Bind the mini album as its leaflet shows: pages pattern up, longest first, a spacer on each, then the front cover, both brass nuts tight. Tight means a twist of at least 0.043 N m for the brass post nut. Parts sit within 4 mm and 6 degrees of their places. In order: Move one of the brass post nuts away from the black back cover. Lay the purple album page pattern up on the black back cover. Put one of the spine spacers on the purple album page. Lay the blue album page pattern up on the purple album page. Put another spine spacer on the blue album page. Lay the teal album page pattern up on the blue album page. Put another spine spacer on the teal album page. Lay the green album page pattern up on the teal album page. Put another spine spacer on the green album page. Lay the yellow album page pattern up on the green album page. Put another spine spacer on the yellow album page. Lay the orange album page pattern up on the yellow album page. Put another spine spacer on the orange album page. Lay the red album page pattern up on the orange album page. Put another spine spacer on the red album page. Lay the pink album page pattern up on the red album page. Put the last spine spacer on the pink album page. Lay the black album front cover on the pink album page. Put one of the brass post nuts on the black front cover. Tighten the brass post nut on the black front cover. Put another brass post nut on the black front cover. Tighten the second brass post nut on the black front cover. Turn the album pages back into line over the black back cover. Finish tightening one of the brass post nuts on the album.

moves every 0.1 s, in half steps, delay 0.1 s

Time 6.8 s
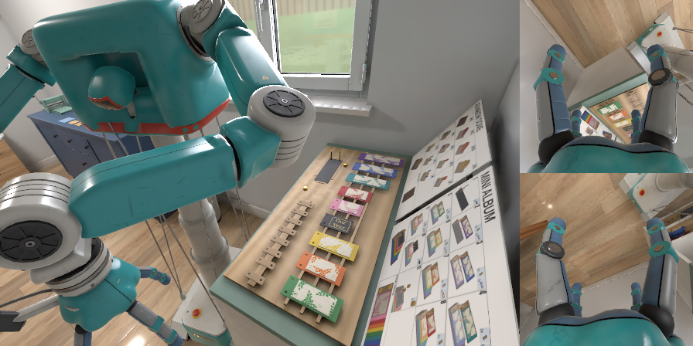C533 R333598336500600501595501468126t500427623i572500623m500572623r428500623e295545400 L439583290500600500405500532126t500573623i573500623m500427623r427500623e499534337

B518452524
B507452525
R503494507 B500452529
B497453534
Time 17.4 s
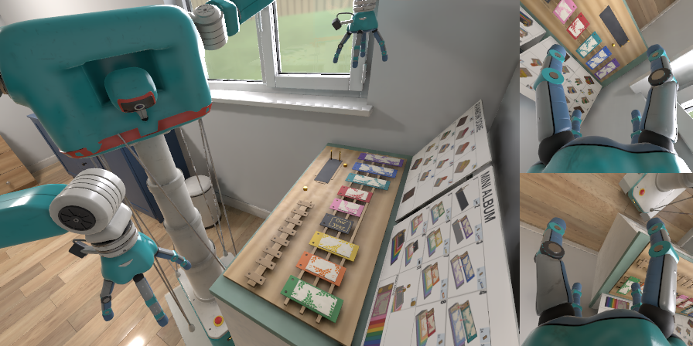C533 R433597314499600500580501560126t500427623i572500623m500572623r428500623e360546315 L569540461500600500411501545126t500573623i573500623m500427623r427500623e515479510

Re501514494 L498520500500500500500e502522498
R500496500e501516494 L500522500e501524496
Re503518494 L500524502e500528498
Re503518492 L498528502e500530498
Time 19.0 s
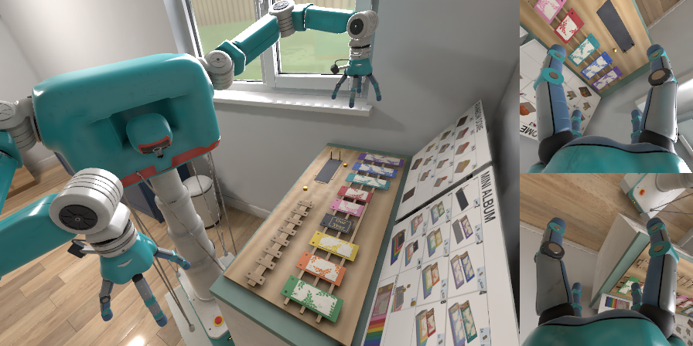C533 R433597314499600500580500560126t500427623i572500623m500572623r428500623e363564309 L569571461500600500411500545126t500573623i573500623m500427623r427500623e515508509

Re509522493 L500546500e500542498
Re509522493 L500542502e500540498
Re509522493 L500540502e500540498
Re509518491 L498540502e500540498
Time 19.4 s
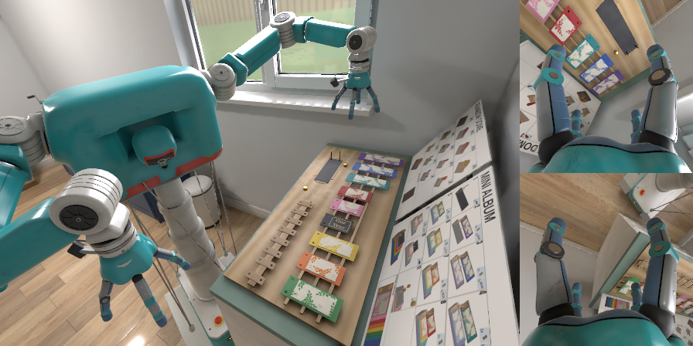C533 R433597314499600500580500560126t500427623i572500623m500572623r428500623e365569307 L569581461500600500411500546126t500573623i573500623m500427623r427500623e515516509

Re508510489 L498542502e500540498
Re504506488 L500540502e500540498
R498498500e504504488 L500538502e500540498
Re504504488 L500538500e500540498
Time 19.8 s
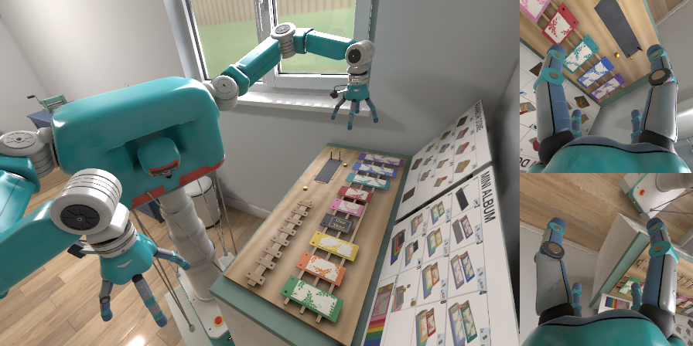C533 R433597314499600500580500560126t500427623i572500623m500572623r428500623e366571305 L569590461500600500411500545126t500573623i573500623m500427623r427500623e515525508

Re503504490 L498540500e501538496
R500500500e503504490 L498540502e501538496
Re505506493 L500536502e498538498
R498498502500500502500e505506493 L500536502e499538496
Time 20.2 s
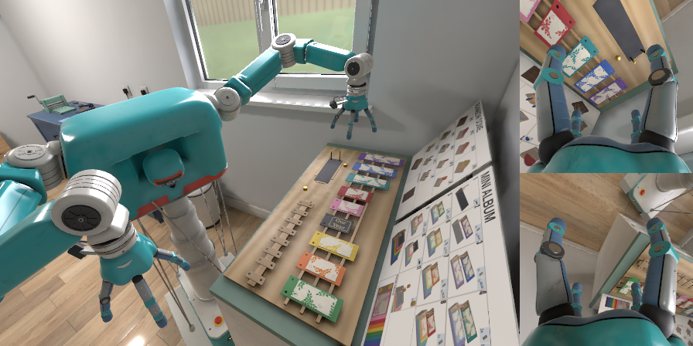C533 R433597314499600500580500560126t500427623i572500623m500572623r428500623e367572303 L569599461500600500411500545126t500573623i573500623m500427623r427500623e515533508

Re505506493 L498534500e499536496
Re505508495 L498532502e499534496
R500498500e503506496 L500528502e498530498
Re501504496 L500526502e501526496
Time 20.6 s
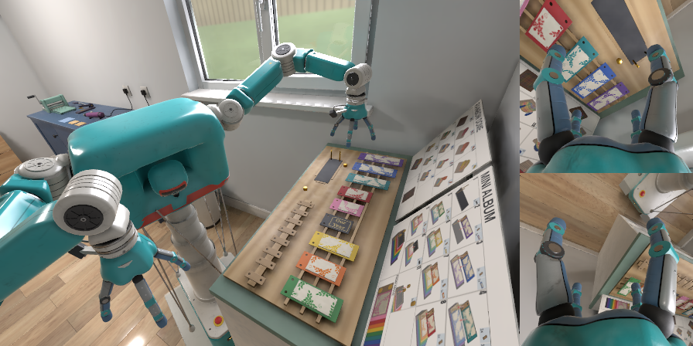C533 R432597314499600500580501560126t500427623i572500623m500572623r428500623e368574301 L569607461500600500411500545126t500573623i573500623m500427623r427500623e514541507

R500498502e501504496 L498524502e501522496
R498500502e500504498 L498522502e500520498
Re500504498 L500520500e501518496
Re500502498 L500518500e501516496
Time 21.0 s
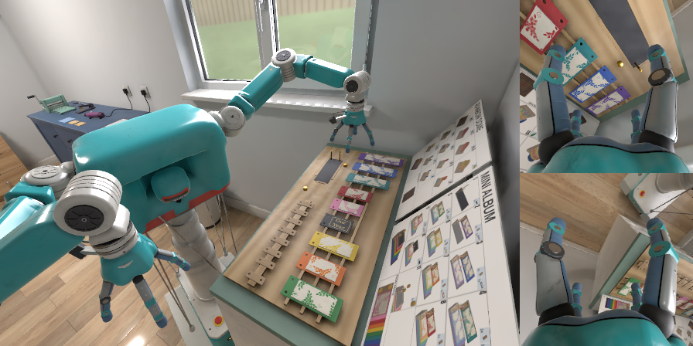C533 R432597314499600500580501560126t500427623i572500623m500572623r428500623e368574301 L569612461500600500411500545126t500573623i573500623m500427623r427500623e514546507

L498516502e500514498
R500498500 L500510502e500510498
L500506502e500508498
L500504500e500506498
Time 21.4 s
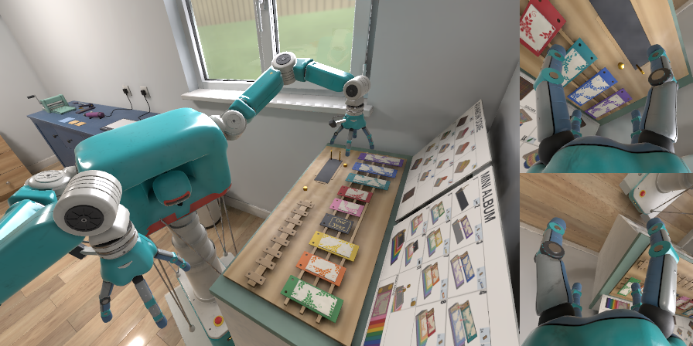C533 R432597314499600500580501560126t500427623i572500623m500572623r428500623e369575300 L569616461500600500411500545126t500573623i573500623m500427623r427500623e514549506

L498502500
hold
hold
hold
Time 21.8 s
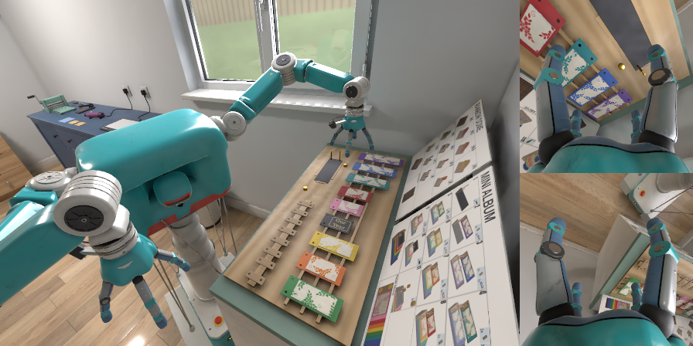C533 R432597314499600500580501560126t500427623i572500623m500572623r428500623e369575300 L569616461500600500411500545126t500573623i573500623m500427623r427500623e514549506

L499508506t500493500i493500500m500507500r507500500
L498522512t500488500i488500500m500512500r512500500
L497544522t500489500i489500500m500511500r511500500
L495562530t500491500i489500500m500511500r511500500
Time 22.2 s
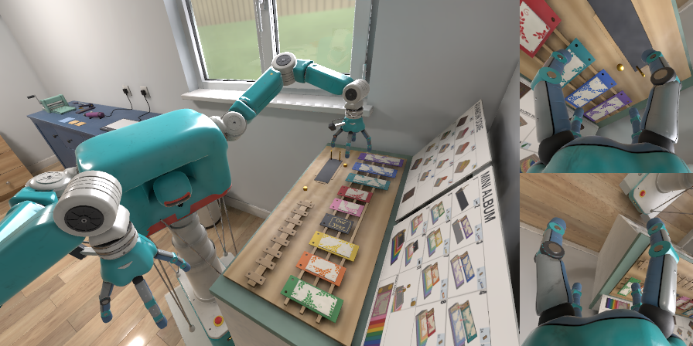C533 R432597314499600500580501560126t500427623i572500623m500572623r428500623e369575300 L569620462500600500411500545114t500564623i564500624m500437624r437500624e514549506

L497570532t500494500i489500500m500511500r511500500
L497568532t500495500i489500500m500511500r511500500
L496550524t500495500i489500500m500511500r511500500
L496530516t500494500i489500500m500511500r511500500
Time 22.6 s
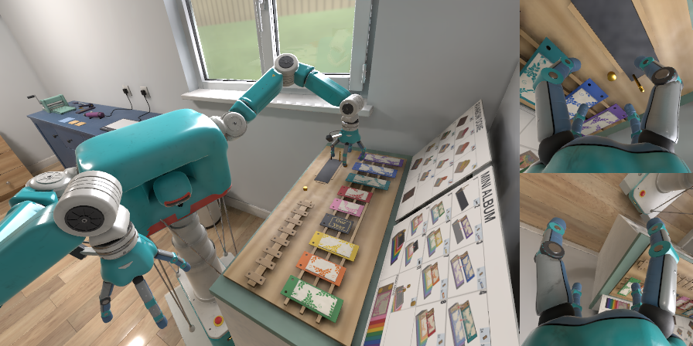C533 R433597314499600500580501560126t500427623i572500623m500572623r428500623e369575300 L568635469500600500411500545093t500555624i551500623m500449623r449500623e514550506

L497514508t500493500i489500500m500511500r511500500
Lt500492500i488500500m500512500r512500500
Lt500491500i488500500m500512500r512500500
Lt500491500i488500500m500512500r512500500
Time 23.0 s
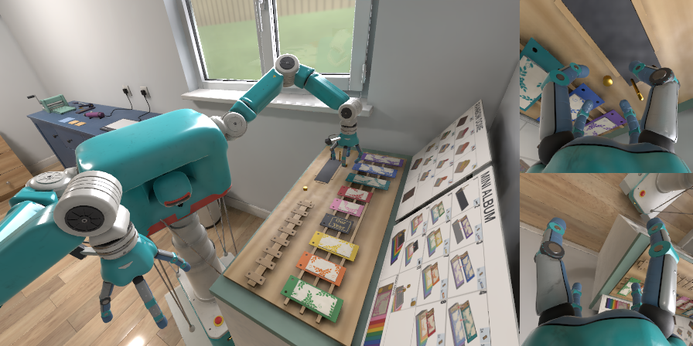C533 R433597314499600500580501560126t500427623i572500623m500572623r428500623e369575300 L568638470500600500411500545071t500546624i538500624m500462624r462500624e515551506

Lt500489500i494500500m500506500r506500500
Lt500488500i494500500m500506500r506500500
Lt500488500
Lt500497499i492500498m500508498r508500498
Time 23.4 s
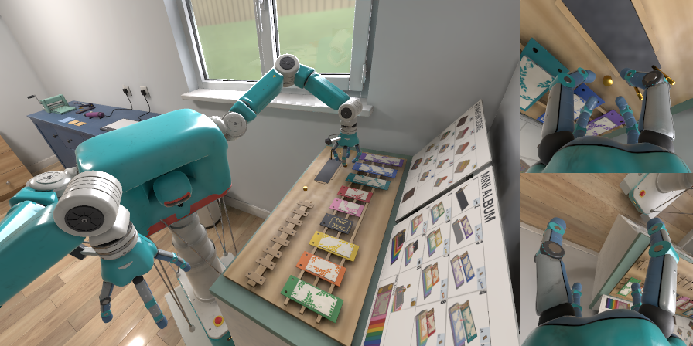C533 R432597314499600500580501560126t500427623i572500623m500572623r428500623e369575300 L568638470500600500411500545048t500533624i529500624m500471624r471500624e515551506

L500498502t500496499i495500499m500505499r505500499
L502504502t500494500i495500500m500505500r505500500
L501512504t500490500i496500500m500504500r504500500
L499518504t500495500i496500500m500504500r504500500
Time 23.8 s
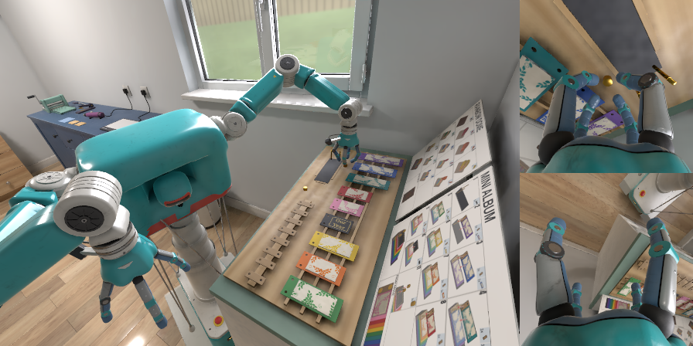C533 R432597314499600500580501560126t500427623i572500623m500572623r428500623e369575300 L568639470500600500411500545035t500526623i523500623m500477623r477500623e515551506

L500518502t500497500i499500500m500501500r501500500
L500516502t500497498i494500498m500506498r506500498
L500512502t500498500i499500500m500501500r501500500
L500506502t500496499i495500498m500505498r505500498
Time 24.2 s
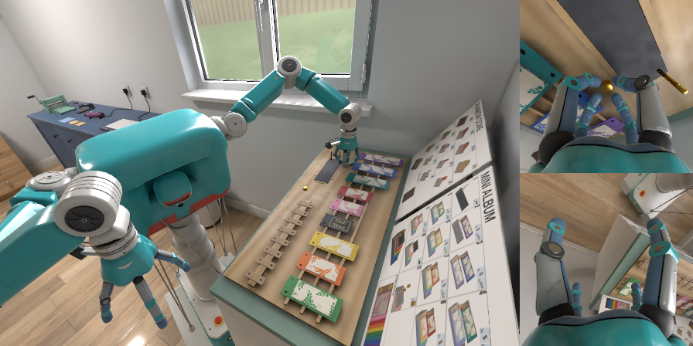C533 R432597314499600500580501560126t500427623i572500623m500572623r428500623e369575300 L568643470500600500411500545025t500520622i518500622m500482622r482500622e516553506

Lt500493498i491500496m500509496r509500496
Lt500501501i502500501m500498501r498500501
Lt500502501
Li506500503m500494503
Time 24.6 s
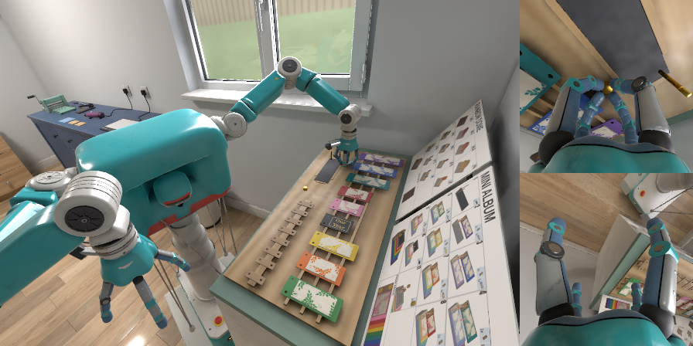C533 R432597314499600500580501560126t500427623i572500623m500572623r428500623e369575300 L568644470500600500411500545019t500517622i515500621m500485621r485500621e516553506

Lt500496500i498500501m500502501r502500501
hold
Lt500496500i495500500m500505500r505500500
Li497500499m500503499r503500499
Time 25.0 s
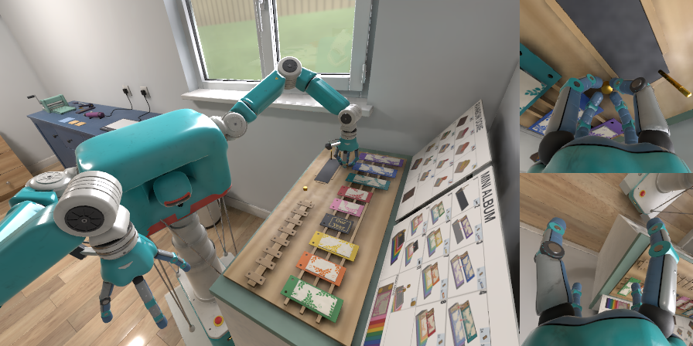C533 R432597314499600500580501560126t500427623i572500623m500572623r428500623e369575300 L568644470500600500411500545017t500515623i516500623m500484623r484500623e516553506

Lt500492496i487500494m500513494r513500494
Lt500499500i497500499m500502499r502500499
Lt500495497i491500496m500509496r509500496
Lt500489494i484500491m500516491r516500491
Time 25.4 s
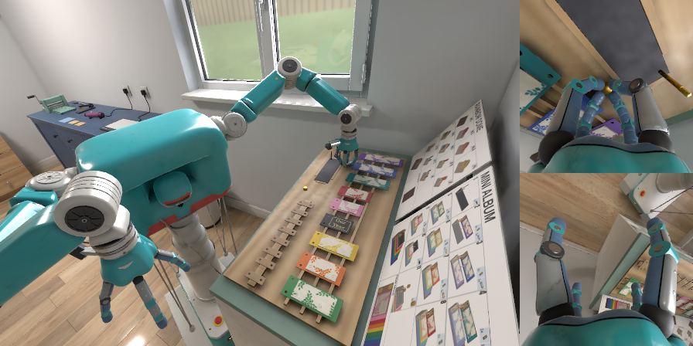C533 R432597314499600500580501560126t500427623i572500623m500572623r428500623e369575300 L568644470500600500411500545013t500513623i513500622m500487622r487500622e516553506

Lt500487493i481500489m500518489r518500489
Lt500489494r517500490
L498502502t500492496i486500492m500514492r513500493
R500498502 Li487500492r513500492
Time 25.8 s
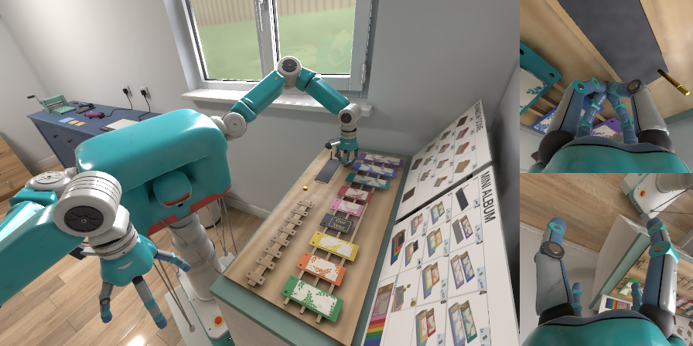C533 R432597314499600500580501560126t500427623i572500623m500572623r428500623e369575300 L568643470500600500411500545003t500508620i509500621m500491620r491500620e516553506

Lr513500493
Lt500495497i488500493m500512493r512500493
Li489500494m500511494r511500494
L498504502502500502500t500496497i490500494m500510494r510500494
L498502502503500505500t500501500i496500498m500503498r504500498
